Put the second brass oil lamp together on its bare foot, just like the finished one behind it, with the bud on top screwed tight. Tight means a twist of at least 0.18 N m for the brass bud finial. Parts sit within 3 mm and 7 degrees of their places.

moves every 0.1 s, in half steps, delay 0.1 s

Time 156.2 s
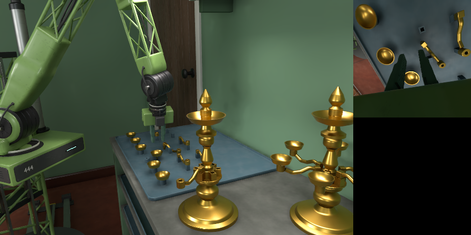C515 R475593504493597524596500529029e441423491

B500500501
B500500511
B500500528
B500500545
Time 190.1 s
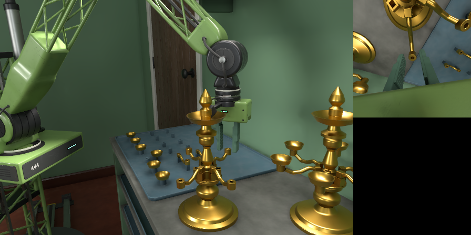C515 R530572421500600500412500547032e448435455

R497476513498464500500
R497490519496446501500
R496498526496430501500
R495502528496420501500
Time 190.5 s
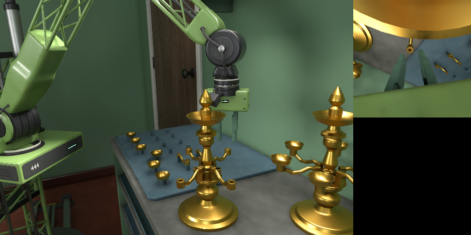C515 R530567424500600499403500524029e445432458

R495504530494416499500
R495506530496416499500
R495508530495418497500
R495512530495418497500
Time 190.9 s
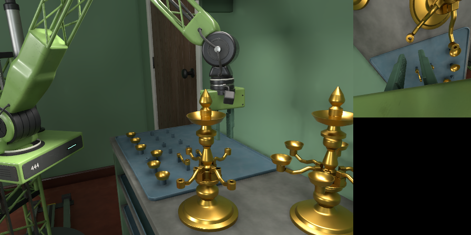C515 R528567430502600496407500462029e444430462

R496514532497420497500
R497514532497422497500
R497512530497424497500
R497512530499428496500
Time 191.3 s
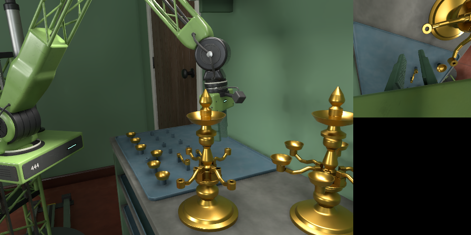C515 R528570437508600495446500416029e443428466

R496514526501432496500
R497512528501432496500
R497512528501434496500
R497512528501436496500
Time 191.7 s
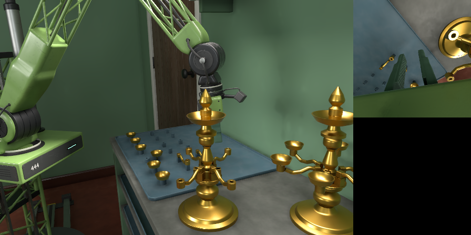C515 R527573443512599500497501400029e443427467

R497512528501436496500
R495512528501436496500
R495512528503436495500
R495514528503434497500
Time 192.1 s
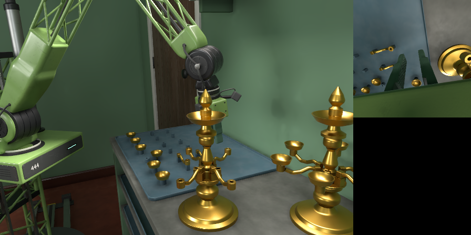C515 R526576449513599507544500410029e443428468

R495514528503432497500
R493516531503430497500
R491518531503428497500
R491520531506426499500
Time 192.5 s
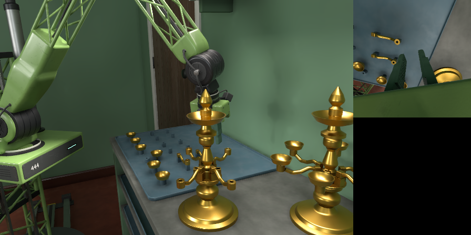C515 R525578455511598515579501438029e446429468

R489522531506422499500
R487524532506418499500
R487526532506420501500
R489528530506426501500
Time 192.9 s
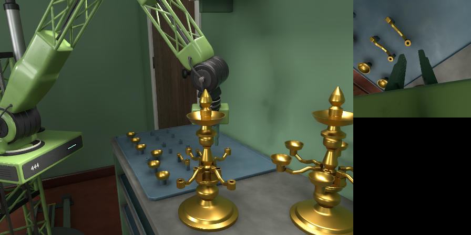C515 R522584463500598522600500500029e451433468

R492528525504438501500
R492528518502452501500
R496526509502470501500
R497520505502486500500
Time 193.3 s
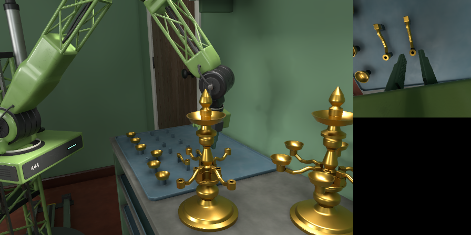C515 R520590468488597523589500546029e457439471

R498514500
hold
hold
hold
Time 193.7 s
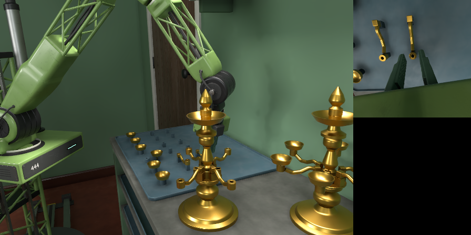C515 R520593468487597523586500551029e459441471

R502510500
R502522500
R500530500
R500528498500498500500
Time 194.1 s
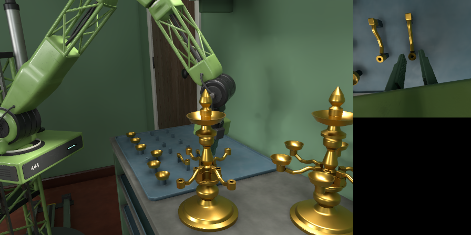C515 R520596468487597523586500551029e461442470

R500522498
R500514500
hold
hold
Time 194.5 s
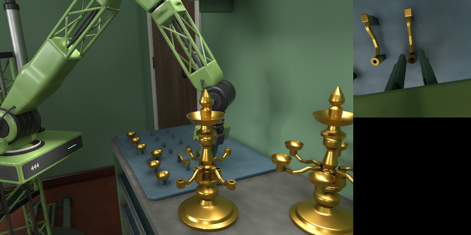C515 R520600468487597522586500552029e463445470

R500500500500500500478
hold
hold
hold
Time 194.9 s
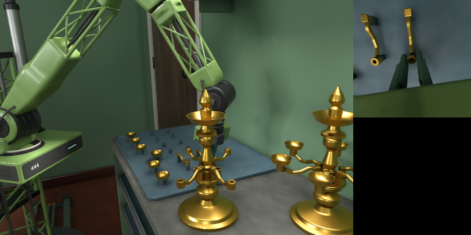C515 R520600468486597522585500552017e464445470

hold
hold
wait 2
R500486500
R500470500500502500500
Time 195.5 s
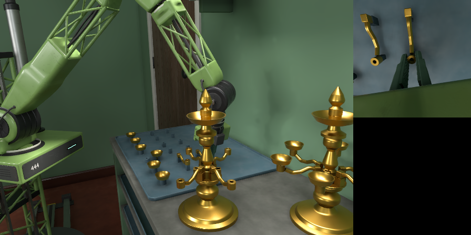C515 R520600468487597522585500552017e464445470

R497444497500506500500
R495428487500512500500
R483422471500528500500
R474428453500546502500
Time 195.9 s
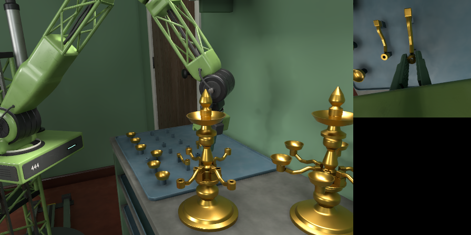C515 R520592468487597523587500549017e457438470

R464434437500562502500
R459438426500572500500
R455446418500578500500
R454454414500582500500
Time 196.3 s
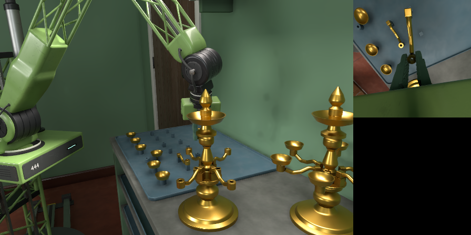C515 R512575454499597526600500505017e441427463

R453460411500584500500
R451462409500586500500
R450466407500586500500
R450470405500584500500
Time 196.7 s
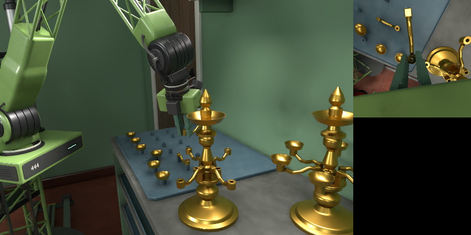C515 R502565435515596522583500444017e424418456

R451480409500582500500
R452492415498578500500
R460506428498566500500
R471518439498552500500
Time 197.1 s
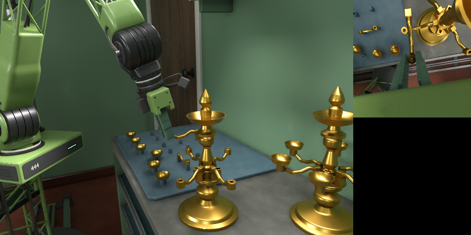C515 R491561415525596509534500406017e412413452

R491532457498536500500
R510540473500522500500
R517536486500512500500
R515522494
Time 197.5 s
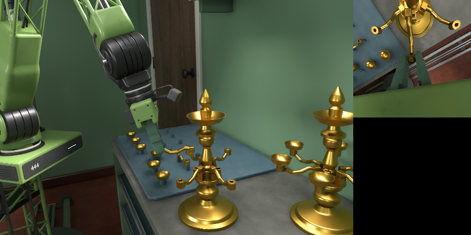C515 R488567405527596501505500400017e413415446

R508510500
hold
hold
R500498500
